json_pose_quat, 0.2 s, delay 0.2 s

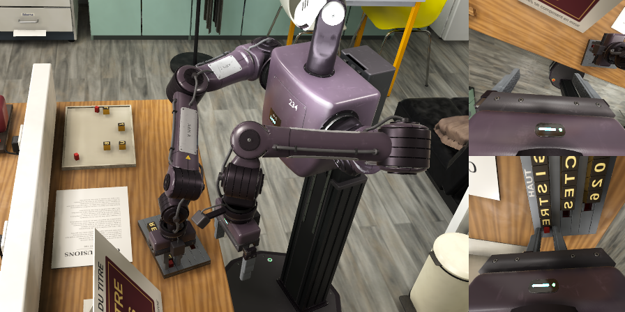R 494 109 855, 0 0 -100, -100 0 0, 23. L 457 334 1126, 0 0 -100, 0 -100 0, 110. Base. Camera 881 974 2029, -41 -65 -64, -89 45 10
{"right": {"position": [0.494, 0.109, 0.855], "rotation": [0.001, -0.705, 0.709, 0.001], "gripper": 0.023}, "left": {"position": [0.457, 0.334, 1.126], "rotation": [0.000, 1.000, 0.000, -0.001], "gripper": 0.110}, "base": [0.000, 0.000, 0.000]}

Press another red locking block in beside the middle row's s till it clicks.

{"right": {"position": [0.495, 0.103, 0.875], "rotation": [0.000, -0.705, 0.709, 0.001]}, "base": [0.000, 0.000, 0.001]}
